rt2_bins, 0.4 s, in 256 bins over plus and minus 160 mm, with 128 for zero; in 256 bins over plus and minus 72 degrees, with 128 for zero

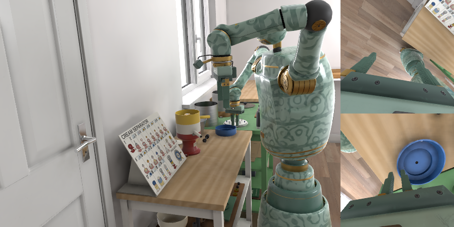R 188 -509 73, 0 1 -100, 82 -57 -1, 20. L 390 380 424, 0 0 -100, 0 -100 0, 110. Base. Camera 554 1473 662, 2 -97 -24, -100 0 -8

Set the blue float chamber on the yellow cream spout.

0 128 128 105 127 128 128 210 128 128 128 128 128 128 0 128 128 128
